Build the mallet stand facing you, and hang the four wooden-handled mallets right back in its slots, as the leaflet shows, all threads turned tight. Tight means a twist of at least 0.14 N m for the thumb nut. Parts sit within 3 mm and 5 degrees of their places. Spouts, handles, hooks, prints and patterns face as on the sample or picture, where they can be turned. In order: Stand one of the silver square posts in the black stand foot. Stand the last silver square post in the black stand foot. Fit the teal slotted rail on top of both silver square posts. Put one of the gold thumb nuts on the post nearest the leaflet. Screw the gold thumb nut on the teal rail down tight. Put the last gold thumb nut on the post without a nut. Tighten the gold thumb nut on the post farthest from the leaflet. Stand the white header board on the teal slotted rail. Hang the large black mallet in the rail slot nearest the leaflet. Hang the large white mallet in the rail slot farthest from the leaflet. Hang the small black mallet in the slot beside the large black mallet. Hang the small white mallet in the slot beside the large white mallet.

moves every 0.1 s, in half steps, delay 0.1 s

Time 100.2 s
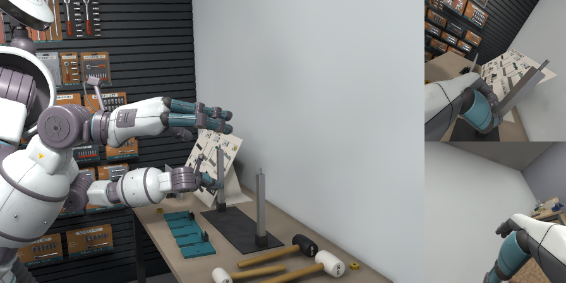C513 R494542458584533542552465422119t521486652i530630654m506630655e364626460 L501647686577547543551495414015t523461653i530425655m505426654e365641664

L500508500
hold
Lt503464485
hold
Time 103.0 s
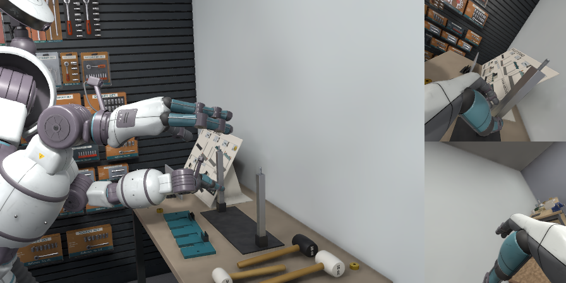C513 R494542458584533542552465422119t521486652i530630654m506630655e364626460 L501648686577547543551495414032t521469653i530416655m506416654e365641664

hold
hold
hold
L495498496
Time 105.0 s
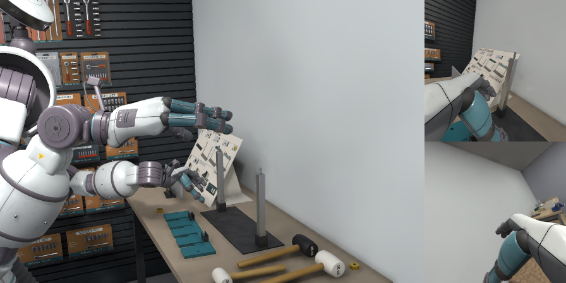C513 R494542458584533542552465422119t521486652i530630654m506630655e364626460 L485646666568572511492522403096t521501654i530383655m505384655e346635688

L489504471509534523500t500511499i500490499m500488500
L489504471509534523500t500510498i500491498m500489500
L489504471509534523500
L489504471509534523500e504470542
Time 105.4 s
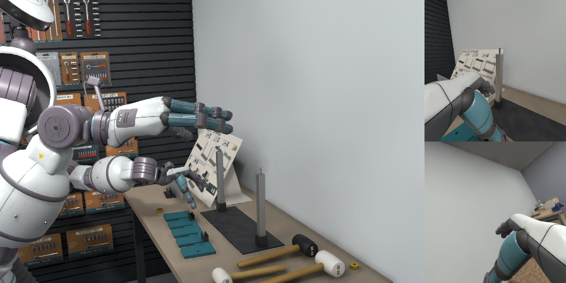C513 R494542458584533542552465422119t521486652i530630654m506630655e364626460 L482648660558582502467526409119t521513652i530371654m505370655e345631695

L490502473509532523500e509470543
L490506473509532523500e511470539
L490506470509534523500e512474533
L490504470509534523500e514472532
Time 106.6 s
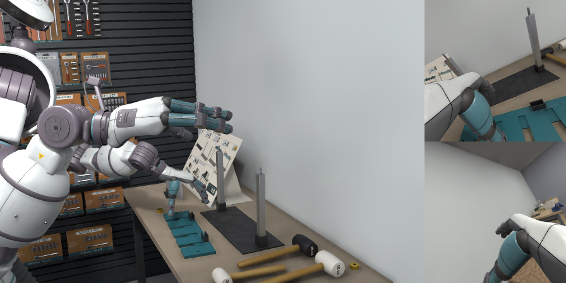C513 R494542458584533542552465422119t521486652i530630654m506630655e364626460 L473652642512599497410510458119t521514652i530370653m505370655e358616711

L492512476507526520500
L496520481505520514500
L498526487503512508500
L499528496501506504500
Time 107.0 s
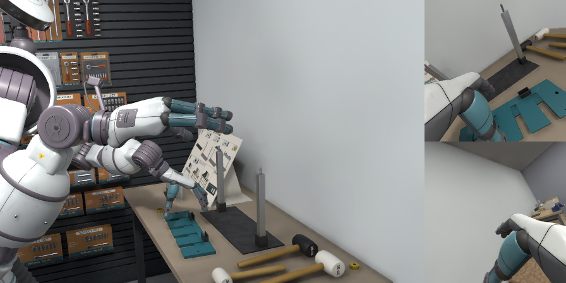C513 R494542458584533542552465422119t521486652i530630654m506630655e364626460 L472655638503600500404503471119t521514652i530370653m505370655e362614711

L499526498
L500522500
L500514500
L500506500
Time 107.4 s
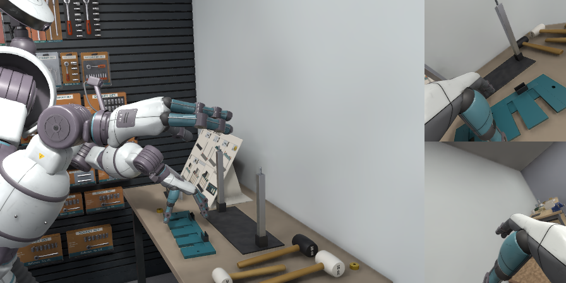C513 R494542458584533542552465422119t521486652i530630654m506630655e364626460 L471659638501600500404501473119t521514652i530370653m505370655e361615711

hold
hold
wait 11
L500506500
L500512500
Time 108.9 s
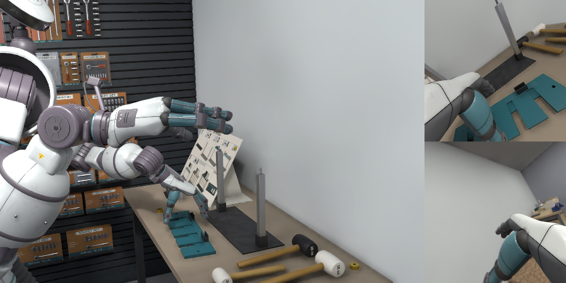C513 R494542458584533542552465422119t521486652i530630654m506630655e364626460 L471660638501600500404501473119t521514652i530370653m505370655e361615710

L500522500
L500530500e496504498
L500536500e493504498
L501536502e492506496
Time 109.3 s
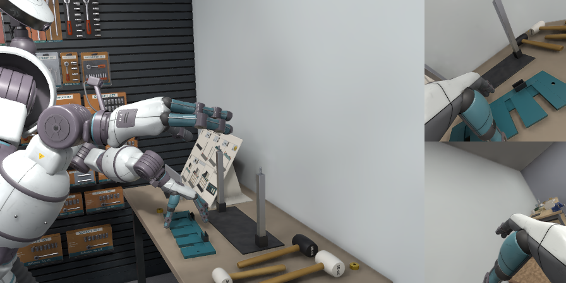C513 R494542458584533542552465422119t521486652i530630654m506630655e364626460 L471666638501600500404501473119t521514652i530370653m505370655e360616710

L501526502e494506495
L498518501e495504496
Le497502500
L500504500
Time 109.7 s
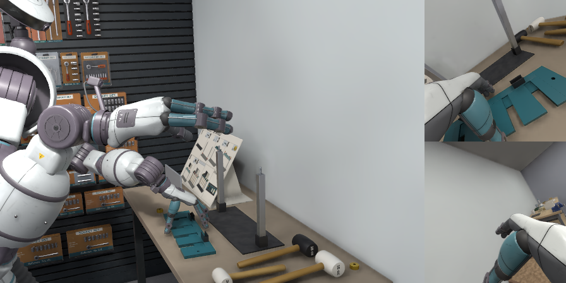C513 R494542458584533542552465422119t521486652i530630654m506630655e364626460 L471670638501600500404501473119t521514652i530370653m505370655e359617709

L500502500500498500500
hold
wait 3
L500504500
L500506500
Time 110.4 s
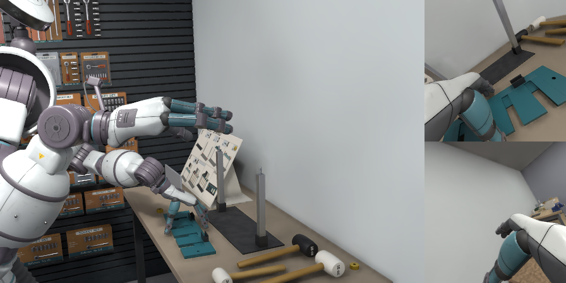C513 R494542458584533542552465422119t521486652i530630654m506630655e364626460 L471670638501600500404501472119t521514652i530370653m505370655e359618709

L500508500
L500508500
L500510500
L500510500
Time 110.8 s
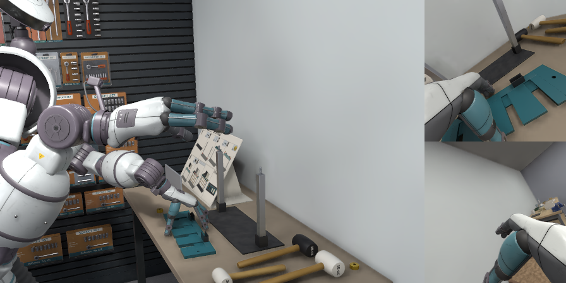C513 R494542458584533542552465422119t521486652i530630654m506630655e364626460 L471671638501600500404501472119t521514652i530370653m505370655e358618708

L501508502
L500500500m501500500
hold
hold
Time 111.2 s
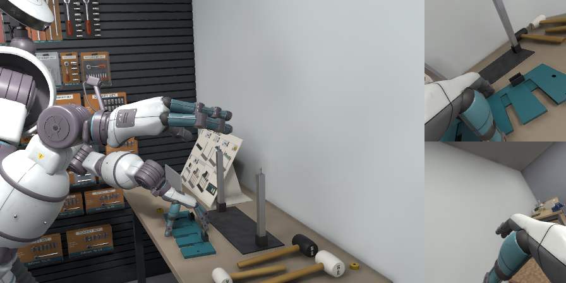C513 R494542458584533542552465422119t521486652i530630654m506630655e364626460 L471672638502600500404502472119t521514652i530370653m506370655e358618708

hold
hold
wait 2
Lt500493502i500505501m500502500
L500502500t500490502i500508501m500505500
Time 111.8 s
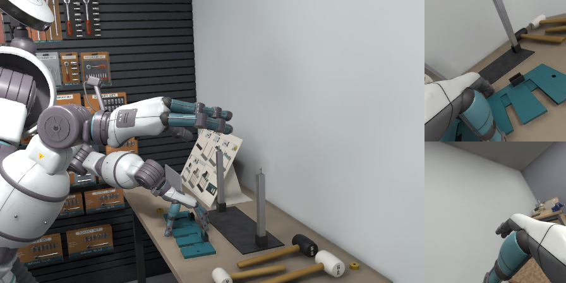C513 R494542458584533542552465422119t521486652i530630654m506630655e364626460 L472672638501600500404501472119t521513652i530371654m506370655e358618708

Li500508501
Li500506500m500505500
Lt500495500i500502500m500505500
Lt500495500i500499500m500505500
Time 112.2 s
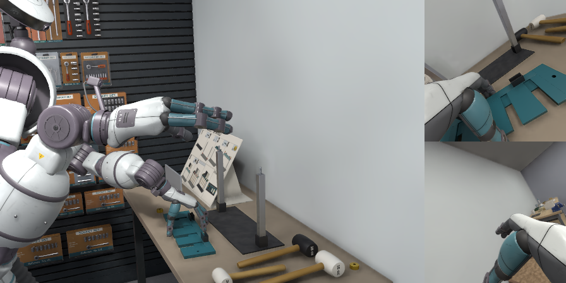C513 R494542458584533542552465422119t521486652i530630654m506630655e364626460 L471672638501600500404501472109t521506653i530380654m506375654e358618708

Lt500499500m500505500
Li500499500m500506500
Lt500501500m500506500
Lt500497500i500501500m500501500
L498502501t500482502i500510502m500504501
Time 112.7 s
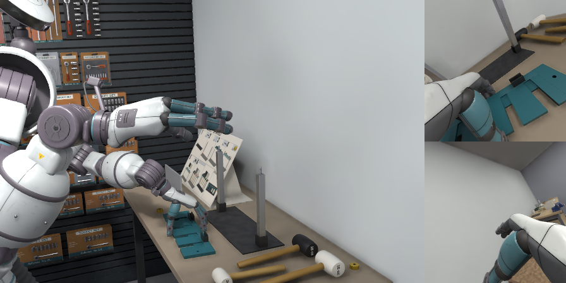C513 R494542458584533542552465422119t521486652i530630654m506630655e364626460 L472672638501600500404501472107t521506653i530378654m506380654e358618708

Lt501466502i500520503m500509501
Lt502455500i499526502m500514500
Lm500515499
Li499526501
hold
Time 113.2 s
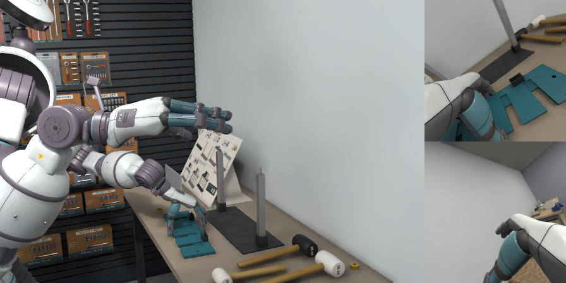C513 R494542458584533542552465422119t521486652i530630654m506630655e364626460 L471672638501600500404501472101t521502654i530381655m506380654e358618708

Lm500514500
hold
L500502500
L500498500
L500490500
L500476500
L501454502
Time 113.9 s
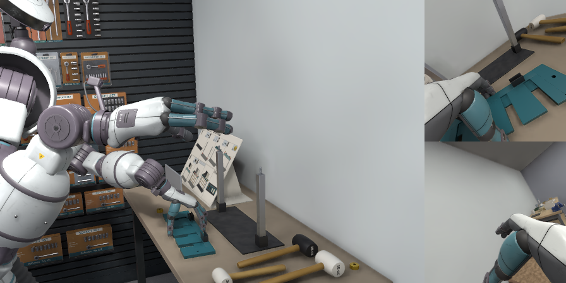C513 R494542458584533542552465422119t521486652i530630654m506630655e364626460 L471671638501600500404501472101t521503654i529381655m506381655e358618709

L501436502
L507418502e524478515
L515406504502500499500e534474515
L526398508500500497500e542470513
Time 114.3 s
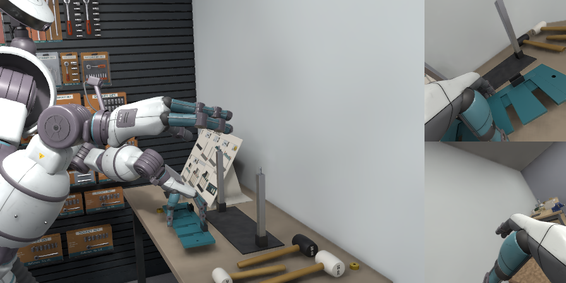C513 R494542458584533542552465422119t521486652i530630654m506630655e364626460 L472660638501600500404501472101t521503654i529381655m506381655e360616710

L533396511e547472510
L538394511502498499500e555470507
L544392512e561468505
L547396513500498497500t501458498i500525501e562464504
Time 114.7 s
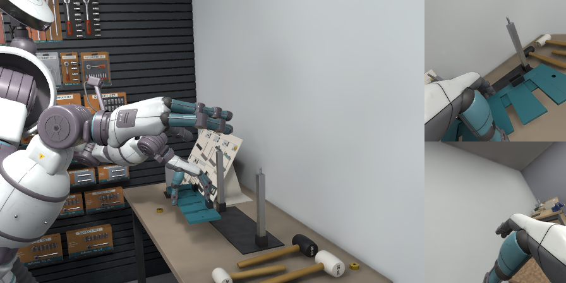C513 R494542458585533542552465422119t521486652i530630654m506630655e364626460 L479637640503600501404503471101t521503654i529381655m506381655e373608712

L550398513500498497500e563464501
L552400514500498497500e565462497
L558400514502496499500e570460493
L562406514502496499500e572458489
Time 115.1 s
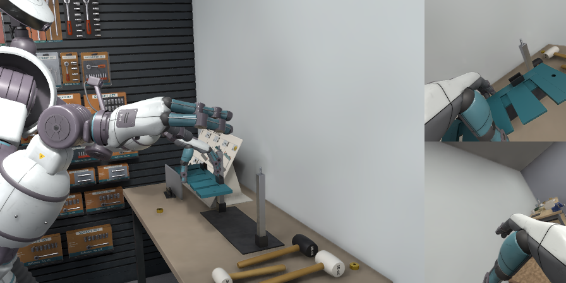C513 R494542458585533542552465422119t521486652i530630654m506630655e364626460 L489617643504600501405505470101t521502654i530381655m506380655e385601712

L570408510502496499500e574456485
L577418510500496500500e575454480
L584428510500496503500e575454474
L588444507500496503500e573458471
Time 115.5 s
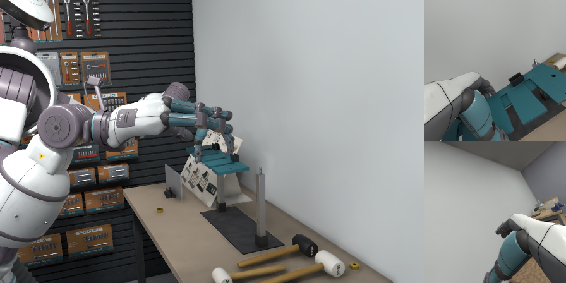C513 R494542458585533542552465422119t521486652i530630654m506630655e364626460 L503600645504600501406504467101t521502653i530381655m506380655e400592708

L584460505500494503500e563464468
L570482503e549476471
L551500502498496501500e529488479
L528516501
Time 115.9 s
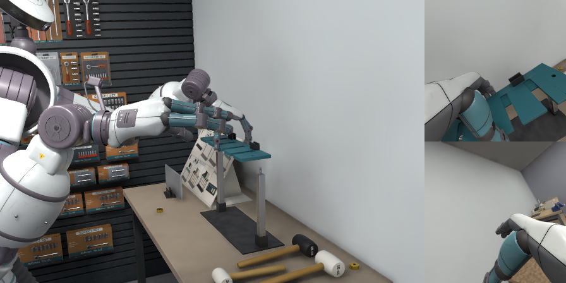C513 R495542458584533542552465422119t521486652i530630654m506630655e364626460 L519593646501600500406501465101t521502653i530381655m506380655e411586702

L511520502
L501518502
L497514500
L499506498
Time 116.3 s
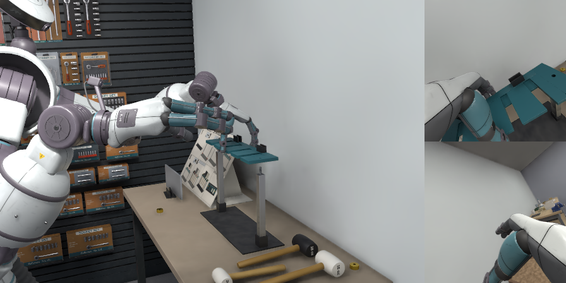C513 R494542458584533542552465422119t521486652i530630654m506630655e364626460 L522597646501600500407501464101t521502653i530381655m506380655e410588701

hold
hold
hold
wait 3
L499500498
